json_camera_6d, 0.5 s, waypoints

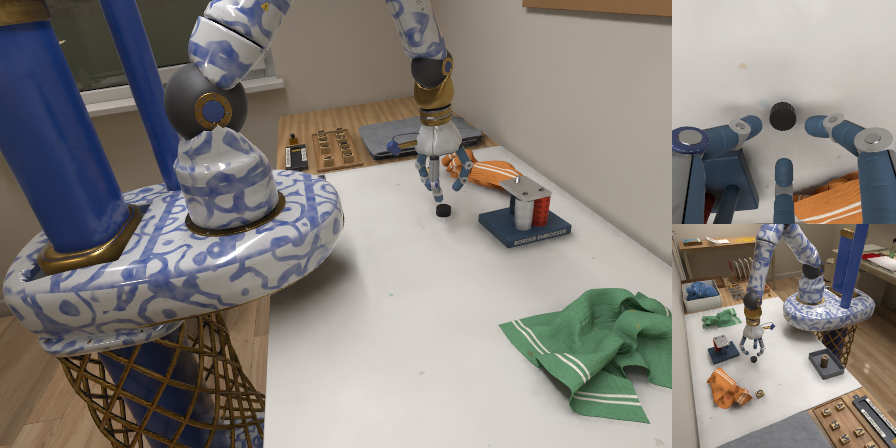R 224 -75 888, 20 83 52, 39 -55 73, 44, tips 0 -31 146, 26 15 146, -26 15 146. Base. Camera 463, -13 -86 -49
{"arm": {"position": [0.224, -0.075, 0.888], "rotation": [-0.896, -0.056, 0.440, 0.395, -0.552, 0.735], "gripper": 0.044, "thumb": [0.000, -0.031, 0.146], "index": [0.026, 0.015, 0.146], "middle": [-0.026, 0.015, 0.146]}, "base": [0.000, 0.000, 0.000]}

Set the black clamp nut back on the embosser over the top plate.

{"arm": {"position": [0.230, -0.038, 0.910], "rotation": [-0.960, -0.014, 0.281, 0.250, -0.500, 0.829], "gripper": 0.044, "thumb": [0.000, -0.030, 0.147], "index": [0.026, 0.015, 0.147], "middle": [-0.026, 0.015, 0.147]}, "base": [0.000, 0.000, 0.000]}
